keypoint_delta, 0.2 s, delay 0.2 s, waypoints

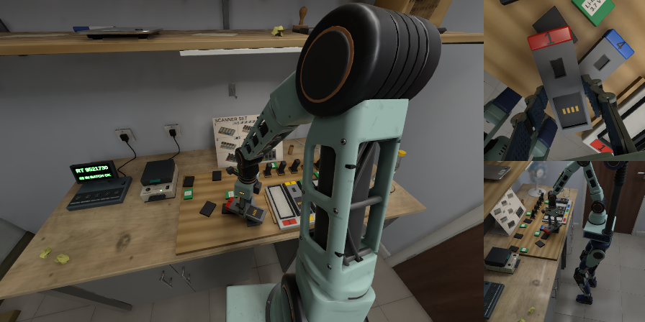R 17 597 378, -1 100 -1, 40 1 92, 57. Base. Camera 703, 0 67 75, 100 0 0

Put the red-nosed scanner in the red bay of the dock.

R594497539479501534525500469 B500500500
